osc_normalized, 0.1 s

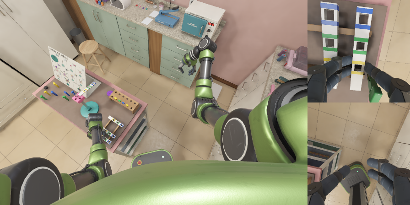R 616 -365 308, 0 -4 -100, -38 -92 4, 30, tips 0 -24 145, 12 23 147, -12 23 147. L 371 332 46, 0 0 -100, -72 69 0, 19, tips 0 17 146, 12 -19 146, -12 -19 146. Base. Camera 95 -14 1021, 43 -10 -90, -22 -98 0

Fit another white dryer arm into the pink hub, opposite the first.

[0.000, 0.000, 0.000, 0.000, 0.000, 0.000, 0.52, 0.000, 0.000, 0.000, 0.000, 0.000, 0.000, 0.000, 0.000, 0.000, 0.000, 0.000, 0.000, 0.001, 0.001, -0.012, 0.98, 0.000, -0.041, -0.027, 0.000, 0.036, -0.020, 0.000, 0.036, -0.020, 0.000, 0.000, 0.000]
